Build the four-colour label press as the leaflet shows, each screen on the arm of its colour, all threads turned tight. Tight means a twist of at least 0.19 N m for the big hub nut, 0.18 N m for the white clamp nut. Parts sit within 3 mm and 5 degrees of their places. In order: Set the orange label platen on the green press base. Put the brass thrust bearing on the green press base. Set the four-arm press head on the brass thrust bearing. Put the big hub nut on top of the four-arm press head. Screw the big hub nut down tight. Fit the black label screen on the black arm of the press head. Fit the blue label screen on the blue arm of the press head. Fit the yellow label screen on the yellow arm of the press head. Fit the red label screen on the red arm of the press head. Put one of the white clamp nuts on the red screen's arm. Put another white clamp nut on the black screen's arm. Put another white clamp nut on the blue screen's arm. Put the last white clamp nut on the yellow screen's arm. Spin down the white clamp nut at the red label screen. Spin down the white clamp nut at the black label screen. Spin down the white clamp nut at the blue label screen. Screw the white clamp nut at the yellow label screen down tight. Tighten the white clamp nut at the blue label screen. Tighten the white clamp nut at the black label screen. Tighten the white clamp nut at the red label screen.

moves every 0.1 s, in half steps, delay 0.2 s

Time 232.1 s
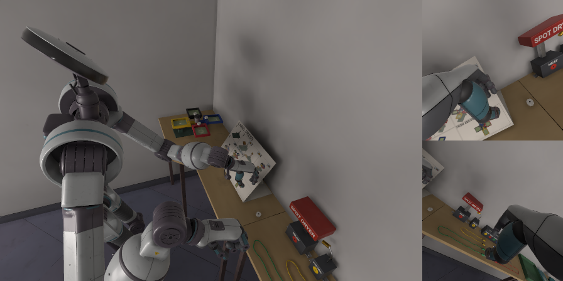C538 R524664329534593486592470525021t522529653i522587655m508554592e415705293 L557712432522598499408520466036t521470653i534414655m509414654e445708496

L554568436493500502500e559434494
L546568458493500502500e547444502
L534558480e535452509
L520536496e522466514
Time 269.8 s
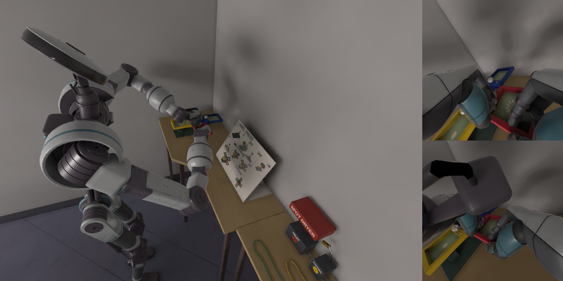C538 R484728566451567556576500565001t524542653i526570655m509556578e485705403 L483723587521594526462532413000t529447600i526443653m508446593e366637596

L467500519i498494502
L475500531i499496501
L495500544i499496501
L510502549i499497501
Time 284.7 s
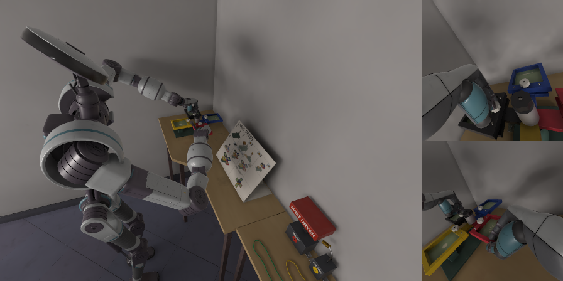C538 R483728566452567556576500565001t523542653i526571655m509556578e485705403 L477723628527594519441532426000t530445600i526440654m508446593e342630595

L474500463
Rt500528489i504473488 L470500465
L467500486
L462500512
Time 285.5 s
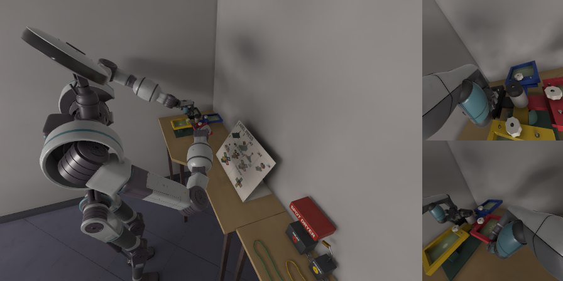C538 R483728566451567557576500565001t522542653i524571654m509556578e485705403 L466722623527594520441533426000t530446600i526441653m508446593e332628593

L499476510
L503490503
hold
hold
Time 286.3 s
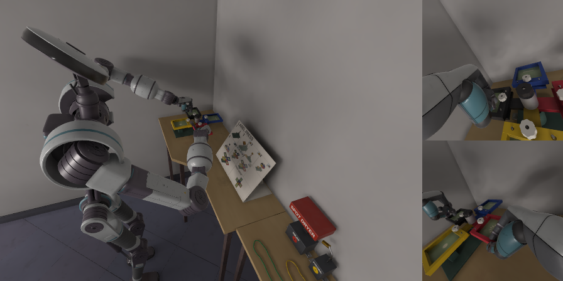C538 R483728566451567557576500565001t522542653i524571654m509556578e485705403 L466716628525594522441533427000t530446600i526441654m508446593e330627592

L522518533496500496500
L511522523494500495500
L503510511
hold
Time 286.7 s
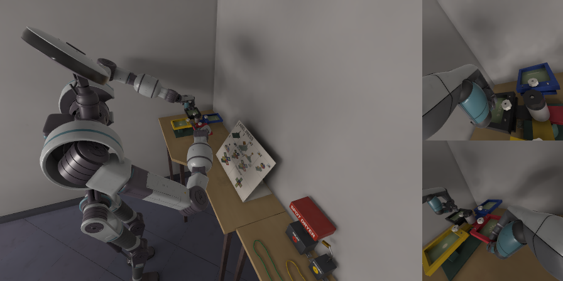C538 R483728566451567557576500565001t522542653i524570654m509556578e485705403 L469718633526594520441532426000t530446600i526441654m508446593e334628593

hold
hold
hold
Rt499528489i505472488 L501508499499500499500
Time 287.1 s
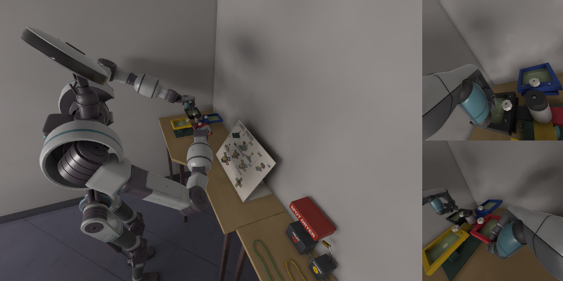C538 R483728566451567557576500565001t522542653i524571654m509556578e485705403 L469718633527594520441533426000t530446600i526441654m508446593e334628593

L500516497
L499522499
L501522499
L518514492
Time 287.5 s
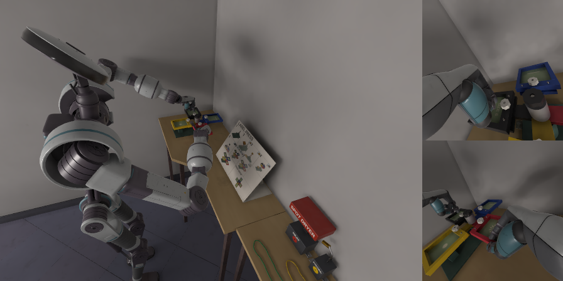C538 R484728566452567557576500565001t523542653i526571655m509556578e485705403 L469720632527594520441533426000t530446600i526441654m508446593e335629594

L534506482
L537500474
L528500469e523498504
L512500465i499500500
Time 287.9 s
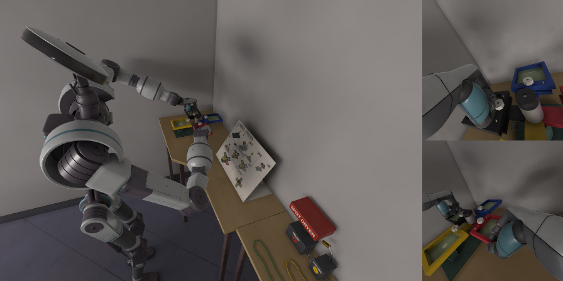C538 R484728566452567557576500565001t523542653i526571655m509556578e485705403 L474722629527594520441533426000t530446600i526440654m508446593e340630595

L498498463
L478502470
L468502479
L455502490i500502499
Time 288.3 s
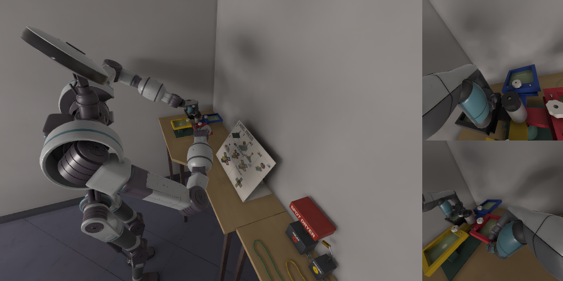C538 R484728566452567557576500565001t523542653i526571655m509556578e485705403 L475722622527594520441533426000t530446600i526439654m508446593e340630595

L449502503
L458502527i500502499
L480502541i500501500
L497502548i500499501
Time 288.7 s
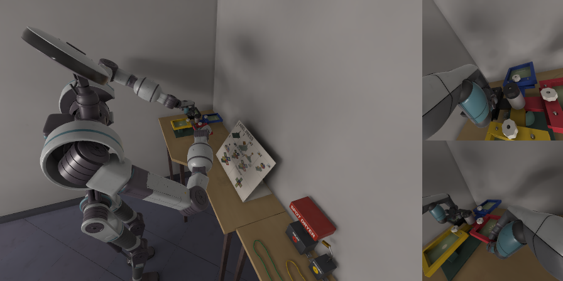C538 R483728566451567557576500565001t523543653i526571655m509556578e485705403 L467722622527594520441533426000t530445600i526441653m508446593e333629593

L506502548
L522502530
L538498512
L546500503
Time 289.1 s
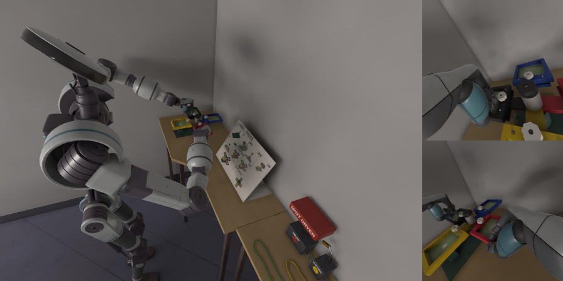C538 R484728566452567557576500565001t523542653i526571655m509556578e485705403 L468722631527594519441532426000t530446600i526440654m508446593e334629593

L545500497
L529500480500500500500
L512500462
L500500455
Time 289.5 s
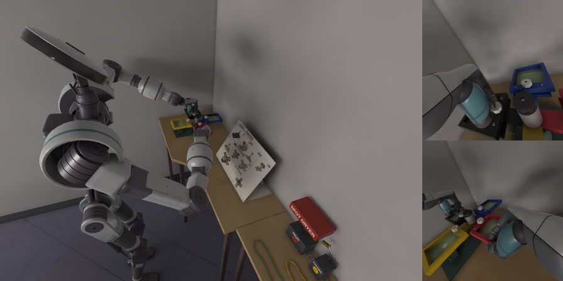C538 R484728566452567557576500565001t523542653i526571655m509556578e485705403 L476722630527594519441532426000t530446600i526440654m508446593e341631595

L496500456
L480500471
L464500489
L452500500
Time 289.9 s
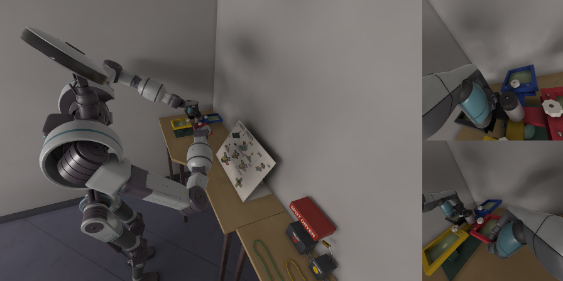C538 R484728566452567557576500565001t523542653i526571655m509556578e485705403 L475722621527594520441533426000t530446600i526440654m508446593e340631595

L452500506
L463502526
L484502542
L498502547
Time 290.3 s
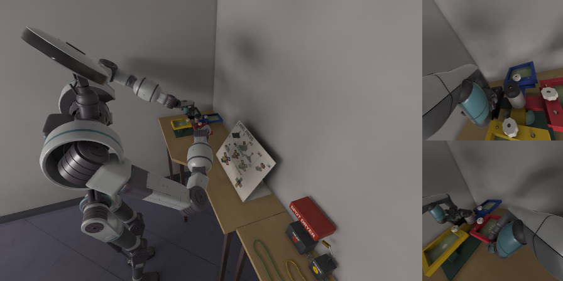C538 R483728566452567557576500565001t523542653i526571655m509556578e485705403 L467722622527594520441533426000t530446600i526441654m508446593e333629593

L506502548
L520502531
L538502512e536502508
L547500502
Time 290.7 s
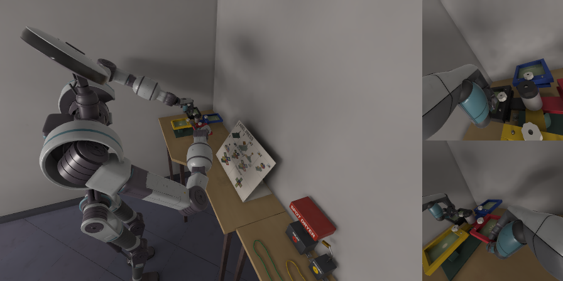C538 R484728566452567557576500565001t523542653i526571655m509556578e485705403 L469722631527594519441532426000t530446600i526441654m508446593e334629593

L547498499
L529502480
L511500464
L500498455
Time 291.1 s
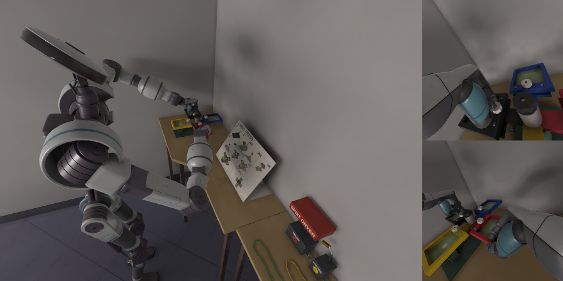C538 R484728566452567557576500565001t523542653i526571655m509556578e485705403 L476722630527594519441532426000t530446600i526440654m508446593e342630595

L496500456
L481502470
L464502489
L452500500
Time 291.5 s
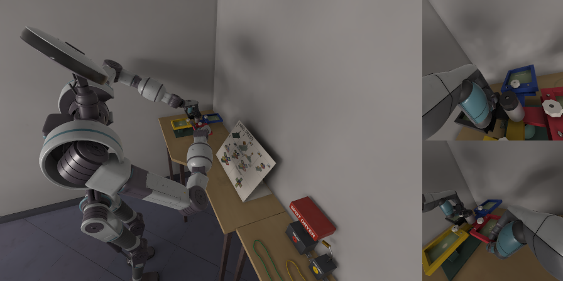C538 R484728566452567557576500565001t523542653i526571655m509556578e485705403 L475722621527594520441533426000t530446600i526440654m508446593e340630595

L452498503
L461484511i499499500
L479470511
L495474506
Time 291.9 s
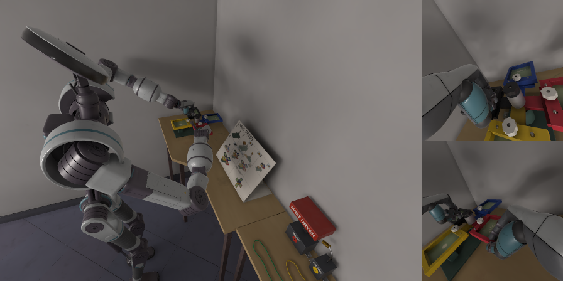C538 R483728566452567557576500565001t523542653i526571655m509556578e485705403 L467721621527594520441533426000t530446600i526441654m508446593e332628593

L500490503
hold
hold
hold
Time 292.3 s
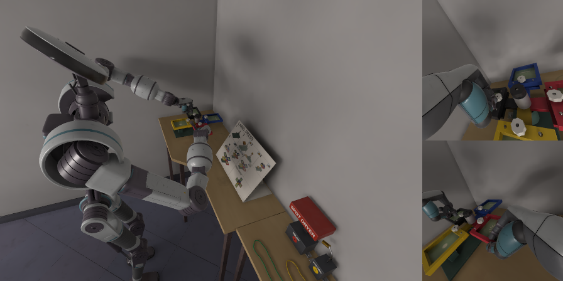C538 R484728566452567557576500565001t523542653i526571655m509556578e485705403 L466718622527594520441532426000t530446600i526441653m508446593e330627592

Rt500528488
hold
hold
L511480499501494501500
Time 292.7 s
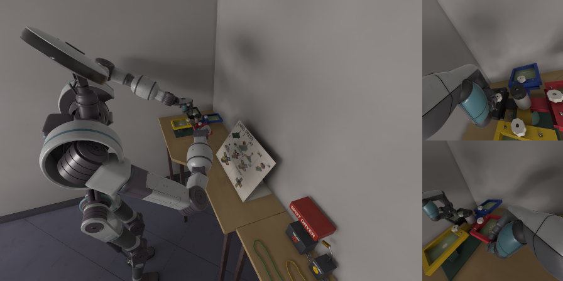C538 R484728566452567557576500565001t523542652i526571655m509556578e485705403 L466718622527594520441532426000t530446600i526441653m508446593e330627592

L525460496503486503500
L555452490503478503500
L580462488501472501500e596510518
L601478486500470497500e623512518
L608492487498470496500
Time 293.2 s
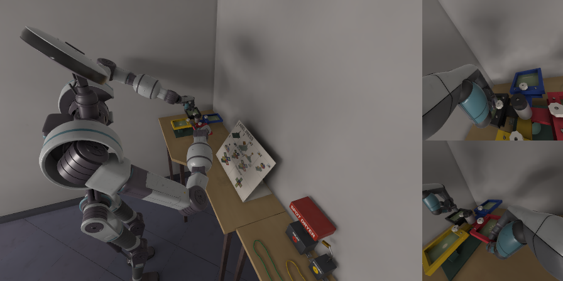C538 R483728566452567557576500565001t523542652i526571655m509556578e485705403 L473711621524594523449533420000t530446600i526441653m508446593e341629595

L604512485497470497500
L594528487499472499500
L569542489501476501500
L542544492503480503500e584520489
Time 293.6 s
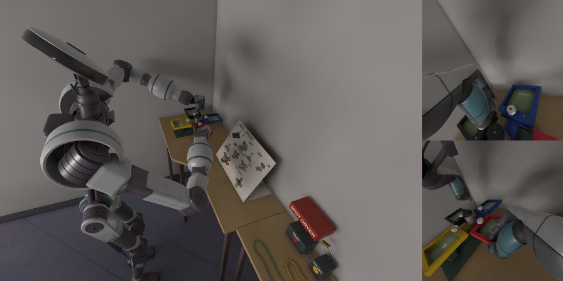C538 R484728566452567557576500565001t523542652i526571655m509556578e485705403 L494710618521594526467532411000t530446600i526441653m508446593e368633597

L517530496501488501500
L504512501
L499502501
hold
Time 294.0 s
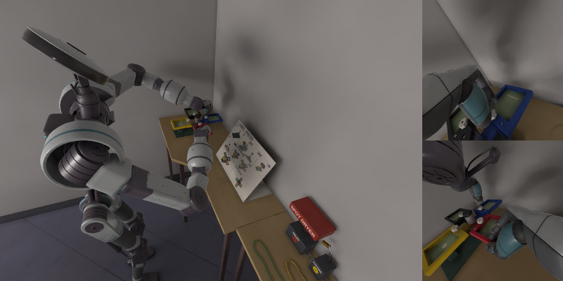C538 R484728566452567557576500565001t523542652i526571655m509556578e485705403 L501717617517594529478532408000t530446600i526441653m508446593e379636595

hold
hold
hold
hold
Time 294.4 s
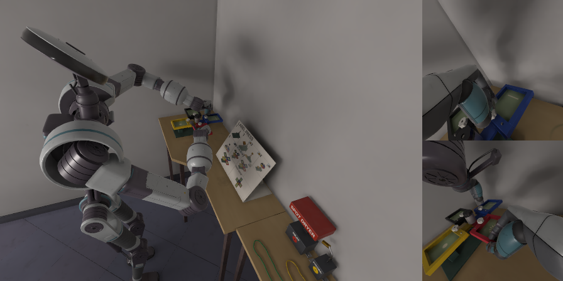C538 R483728566452567557576500565001t523542652i526571655m509556578e485705403 L501717617517594529478532408000t530446600i526441653m508446593e379636595

L497510500
L496518499501500501500
L497524500
L500522497
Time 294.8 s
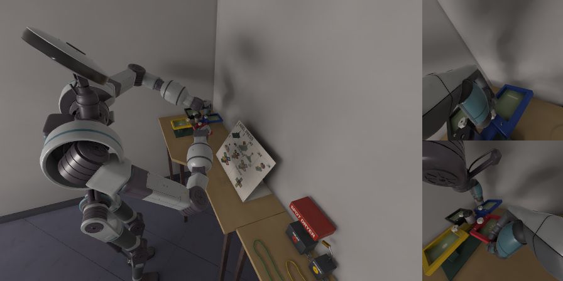C538 R483728566452567557576500565001t523542652i526571655m509556578e485705403 L501719617517594529478532408000t530446600i526441653m508446593e379637595

L490514481
L481504464
L470500465
L462502477i500499500
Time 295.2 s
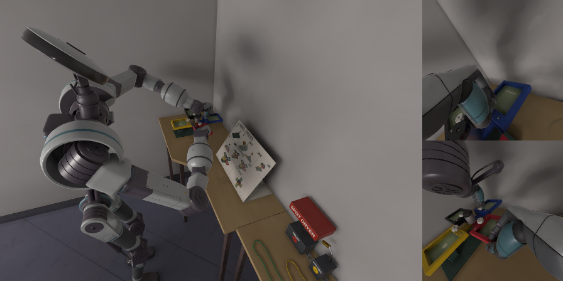C538 R484728566452567557576500565001t523542652i526570655m509556578e485705403 L500722615516594529477532408000t530446600i526441654m508446593e379638595

L453504496500498500500e466490505
L450502514
L464500535i499497501
L481504545i499497501
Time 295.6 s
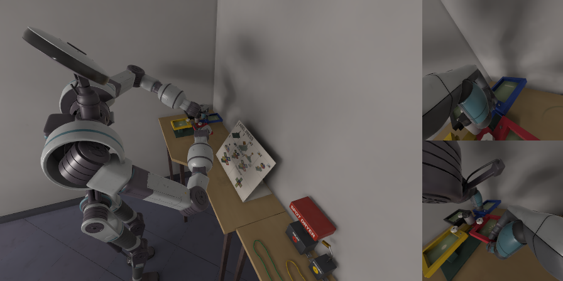C538 R484728566452567557576500565000t523543652i526571655m509556578e485705403 L494722610517594530478533408000t529447600i526443653m508446593e373637596

L506504548
L525502535i499496501
L535500518i500498501
L538500502
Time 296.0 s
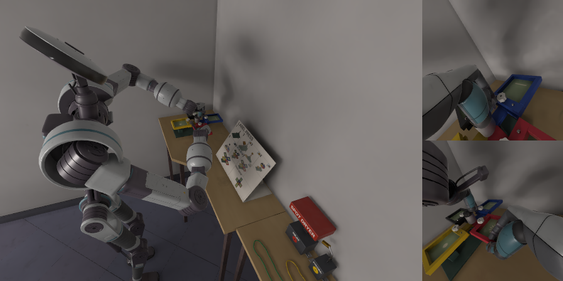C538 R483728566452567557576500565001t523542652i526570655m509556578e485705403 L492722619517594529478533408000t530446600i526441654m508446593e371637596

L535500485
L525500472i500501499e532500497
L506500463i500502499
L491500459i499500500
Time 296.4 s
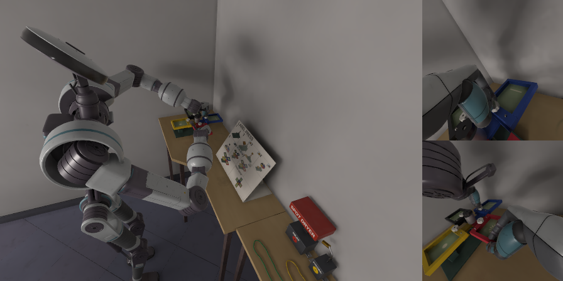C538 R483728566452567557576500565001t523542652i526570655m509556578e485705403 L499722617517594529478533408000t530445600i526437655m508446593e378638595

L471500472i499500500
L456502483i500504499
L448502505i500506498
L445502526i500506498
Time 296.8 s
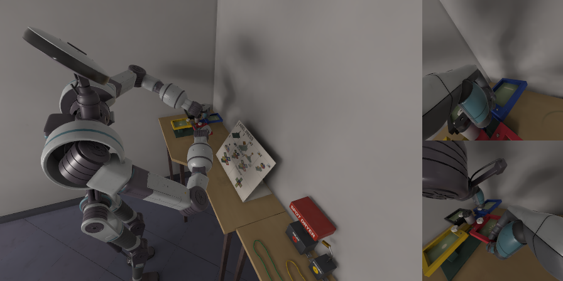C538 R484728566452567557576500565001t523542652i526571655m509556578e485705403 L498722610518594529477533408000t530445600i525433656m508446593e377638595

L463502542i501506498
L489502549
L517502542i500501500e508494500
L533502526i500498501
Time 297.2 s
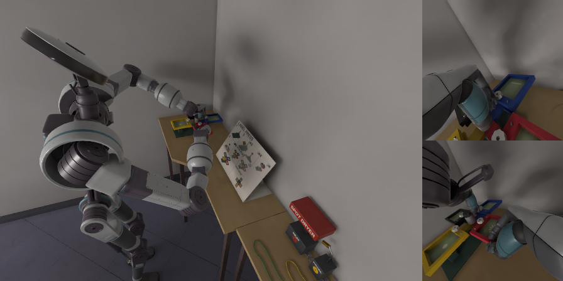C538 R483728566452567557576500565001t523542652i526571655m509556578e485705403 L489722615517594530478533408000t530446600i526444652m508446593e370637596

L540498509i500498501
L536502492
L528502474
L515502465i500501500
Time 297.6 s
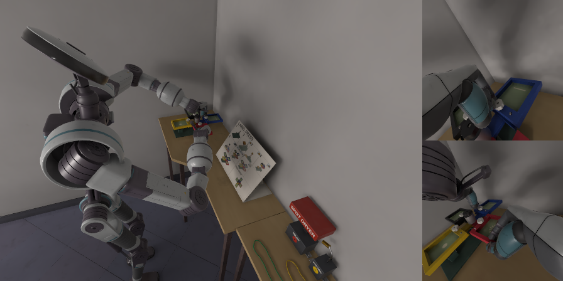C538 R483728566452567557576500565001t523542652i526570655m509556578e485705403 L497722619517594529478533408000t530446600i526439654m508446593e376637596

L498500460
L480500466i500504499
L463502478i500505498e478492504
L452502494i500504499
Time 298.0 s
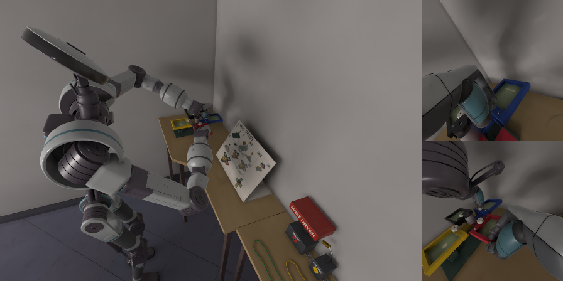C538 R484728566452567557576500565001t523542652i526570655m509556578e485705403 L499722612517594530478533408000t530445600i526437655m508446593e378638595

L450502517i500503499
L462502533i500501500
L486502543i499498501
L504502547i499495502
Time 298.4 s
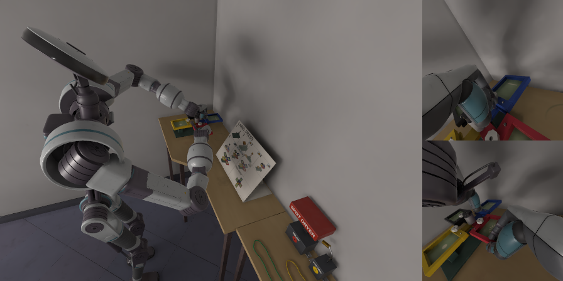C538 R484728566452567557576500565001t523542652i526571655m509556578e485705403 L491722611517594529478533408000t530446600i527447651m508446593e371637596

Rt499528490 L523502534i499495502
L535500521i499496501
L540500501
L536500484e539500495
